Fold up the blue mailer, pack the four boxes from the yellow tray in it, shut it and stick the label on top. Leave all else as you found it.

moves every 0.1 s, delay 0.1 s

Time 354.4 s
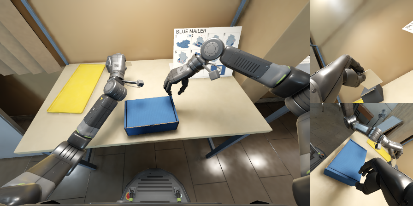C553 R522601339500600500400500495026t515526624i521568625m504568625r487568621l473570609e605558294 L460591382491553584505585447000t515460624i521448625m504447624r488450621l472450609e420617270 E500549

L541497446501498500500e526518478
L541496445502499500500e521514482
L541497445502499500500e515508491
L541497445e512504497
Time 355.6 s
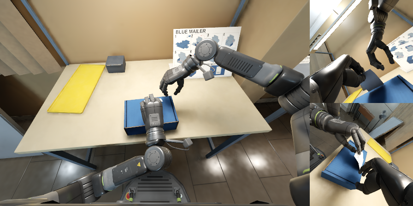C553 R513602340500600500400500491026t515526624i521568625m504568625r487568621l473570609e597559300 L499601323488547587507588453000t515460624i521448625m504447624r488450621l472450609e436631246 E500549

R460512498500496500500 L501527488
R469518495501497500500 L501525491
R480521494 L501516495
R489522494
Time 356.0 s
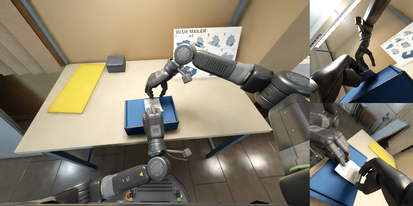C553 R500607339500600500401500487026t515526624i521568625m504568625r487568621l473570609e589562304 L500610318488547588507588454000t515460624i521448625m504447624r488450621l472450609e434631242 E500549

R495518496
R498513498
hold
R501505500
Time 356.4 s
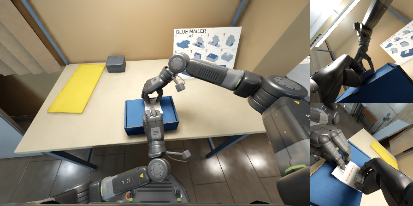C553 R497614337500600500401500486025t515526624i521566625m504566625r487568621l473570609e587566304 L500612318488547588507588454000t515460624i521448625m504447624r488450621l472450609e434631242 E500549

R501505500
hold
Rm500502501
Ri500502501 L500497501t501498499i500502499
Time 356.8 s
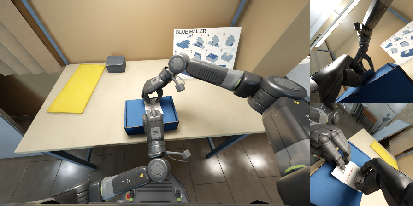C553 R497614338499600501401499486025t515526624i521566625m504566625r487568621l473570609e587566305 L500612318488547588507588454000t515460624i521448625m504447624r488450621l472450609e434631242 E500549

L499494503t501500500i500501500m500501500
Rm500503502 L499492504496500500500t500501500i500499500m500499500r500499500l500499500
Rm500502501 L499494505488500499500t500501500i500498500m500497500r500498500l500498500
Ri500502500 L499496506482500498500t500502500i500497500m500496500r500497500l500497500
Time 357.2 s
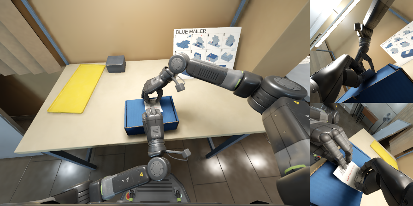C553 R497614338500600501401500486026t515526624i521567626m504567625r487568621l473570609e587566305 L500610319488550586507587451000t515461624i521448626m504447624r488450621l472450609e436631242 E500549

L499497506480500497500t500503500i500496500m500496500r500496500l500496500
L499497505481500497500t500507500i500492500m500495501r500492500l500493500e521500503
L499497503483500498500t501508500m500496501r500491501l500491500e520499505
L499497501488500498500t501507500m500496501
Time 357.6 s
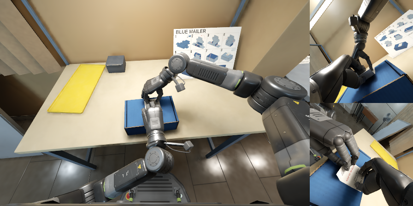C553 R497614338500600501401500486026t515527624i521568625m504567625r487568621l473570609e586566305 L500610321490569572510573432006t514464624i521443625m504443624r488445621l472445609e442632242 E500549

L499498499494500499500t501505501l500494500
Rm499502501 L500499497t501503501
L500499496501500500500
L500499494503500500500
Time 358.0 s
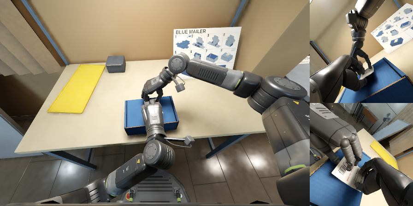C553 R497614338500600501401500486026t515527624i521568625m504567625r487568621l473570609e586566305 L500610320491577564511564424018t515471624i521439625m504439625r488439622l472437609e446632242 E500549

Ri500501500 L501498492506500501500t501500500
Rt500499500i500500501 L501498488509500501500t499500500
L502499483513500502500t500498500
Rt500499501m500502501 L502501478516500502500t499497500
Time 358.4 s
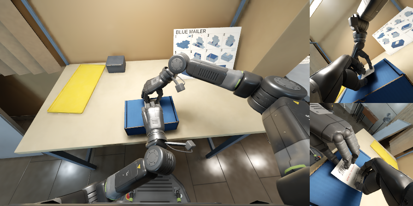C553 R497614338500600501401500486026t515527624i521568625m504567625r487568621l473570609e586566305 L500609317490572569510570429018t516471625i521439625m504439625r488439622l472436609e443632241 E500549

L503502472517500502500t500497500e481501487
Ri500501500 L504508469515500502500e484500487
Rt499499500 L505516470510500501500e489500486
Ri500500499m501501501 L506526476503500500500e493500492
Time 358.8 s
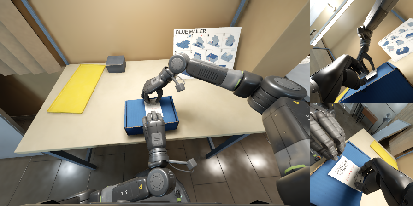C553 R497614338499600501401499486026t516526625i521567626m504568626r487568621l473570609e587566305 L501610308488555583508584446015t515468625i521439625m504439625r488439622l472436609e437632235 E500549

L506534485495500499500e496499501
L504535496490500499500e499499503
L501528506488500499500e501500502
L499517509490500499500
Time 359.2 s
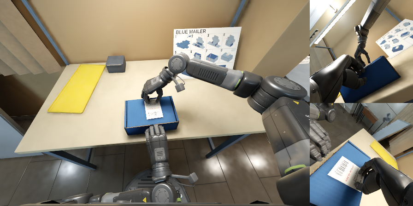C553 R497614338500600501401500486027t516526625i521567625m504568625r487568621l473570609e587566305 L504624301489558580508581442014t515468625i521439625m504439625r488439622l472436609e435632234 E500549

L499507506494500499500
Rt498499500
L499500503
Rm500501500 Lm500497502
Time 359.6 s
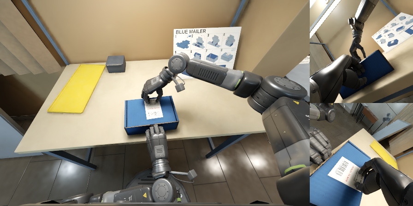C553 R497614338499600501401500486026t515526624i521567625m504567625r487568621l473570609e586566305 L504627302489564576509577437013t515468625i521439625m504441624r488439622l472436609e435632234 E500549

hold
R502502500 Lm500496502
R502500499
R501500495t500499501
R501501490t501499501
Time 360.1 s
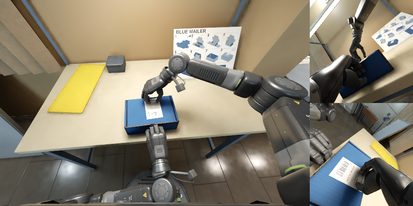C553 R497614337500600501401500486027t513526624i521567625m504568625r487568621l473570609e587566304 L504627302489564576509577436014t515468625i521439625m504439625r488439622l472436609e435632234 E500549

R501502486 Lm500497501
R501502485t502500500
R501502485t503500500m500499500
R501502485
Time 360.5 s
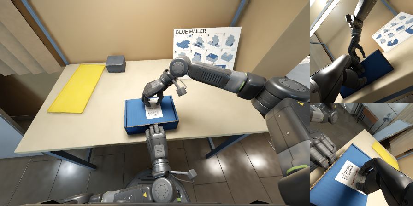C553 R497614332500600501401500486027t513526625i521567625m504568625r487568621l473570609e589566304 L504627302489564576509577436014t515468625i521439625m504439626r488439622l472436609e435632234 E500549

R501502484t504500500
R501502485
R501502485
R501502485
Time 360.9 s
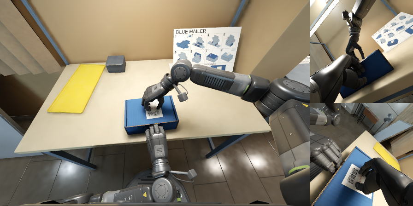C553 R498614326500600501401500486026t515526625i521567625m504567625r487568621l473570609e592566302 L504627302489564576509577436014t515468625i521439625m504439626r488439622l472436609e435632234 E500549

R501502485
R501502485
R501502485t502500499
R501502486
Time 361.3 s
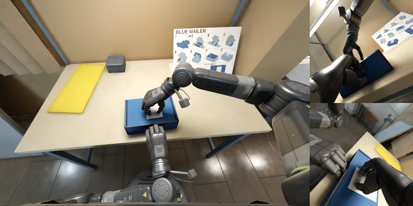C553 R498614321500600501401500486026t515526625i521567625m504567625r487568621l473570609e594566301 L504627302489564576509577436014t515468625i521439625m504439626r488439622l472436609e435632234 E500549

R501502490
Rt499500500m499501500
Rt498500501 Lm500497500
R500501500m500502501
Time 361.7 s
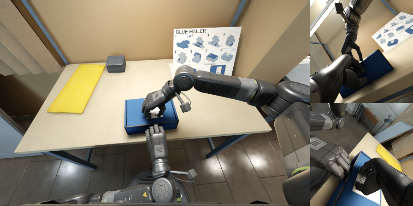C553 R499615317500600501401500486026t516527624i521567625m503567625r487568621l473570609e596567300 L503627303489564576509577436014t515468625i521439625m504439625r488439622l472436609e435632234 E500549

Rt499501500i500499500m501500500
R504492501t499499500i500501500m500501500r500502500l500502500
R511475503t499492500i500507500m500507500r500508501l500507500
R526465507t499485501i500515501m500515501r500512501l500514500 L494498496500504500500t500505500i500495500m501492501r500494500l501495500
R545470510t500484500i500516500m500515500r501512500 L484496488500510500500m501491501
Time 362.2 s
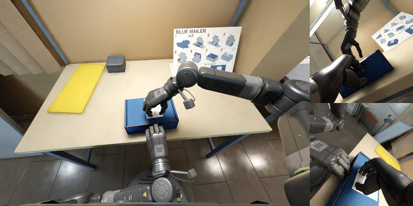C553 R502609318500600501401500486033t515523624i521571625m504571625r487572622l473574610e597565299 L503627303490564576509577436015t515468625i521438625m504437625r488439622l472436609e435632234 E500549

R560479513499499499500t500489500r500510499e538488473 L469496482501515500500
R564482514r500506499l500505500e538488470 L455497480502517500500m499500500
R565482515i500501500m500502500 L446498480502516500500m499504499
R564483514 L443498482502515500500e412448498
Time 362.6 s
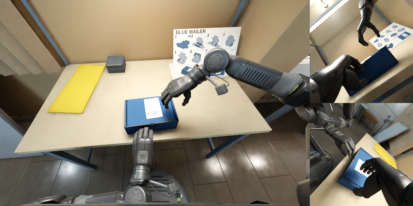C553 R528599324500600500401500486060t515510625i521584625m504584625r487584621l473587610e614559287 L488625295507563578495578438025t515473625i521434625m504431626r488433622l473431609e404622232 E500549

R551486511 L443498484502513500500t500505500i500495500m500497500r500495500l500495500e420438499
R528493506 L442499487503511500500m500496500e429430499
L442501489503509499500
L441501491502508499500
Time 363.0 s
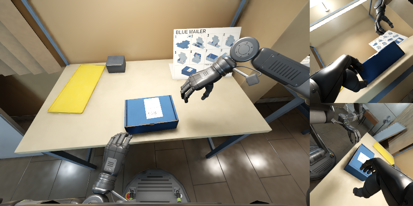C553 R542596327500600500401500485060t515509624i521584625m504584625r487585621l473587610e619558281 L469625290519560578486580442032t515477625i521429625m504429625r488429622l473427609e381604231 E500549

L453501492501507500500
R500499500 L476500496
L494500499
hold
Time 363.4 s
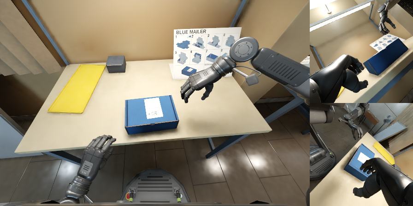C553 R542596327501600500401501485060t515509624i521584625m504584625r487585621l473587610e620557281 L454625287525559577482581444034t515478625i521429625m504429625r488428622l473427609e368580230 E500549

hold
hold
hold
R500500501 L500500501
hold
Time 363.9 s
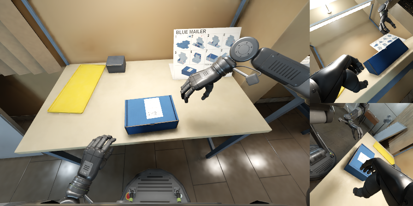C553 R542596327501600500401501485060t515509624i521584625m504584625r487585621l473587610e620557281 L454625287525559577482581444034t515478625i521429625m504429625r488428622l473427609e368581230 E500549

R500500501 L500500501
hold
hold
hold
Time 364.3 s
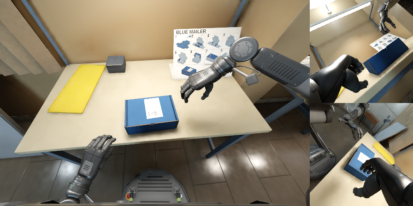C553 R542596327501600500401501485060t515509624i521584625m504584625r487585621l473587610e619557282 L454625287525559577482581444034t515478625i521429625m504429625r488428622l473427609e368581230 E500549

hold
hold
hold
hold
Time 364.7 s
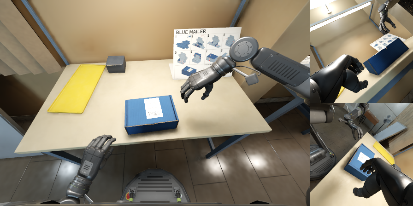C553 R542596327501600500401501485060t515509624i521584625m504584625r487585621l473587610e619557282 L454625287525559577482581444034t515478625i521429625m504429625r488428622l473427609e368581230 E500549

done
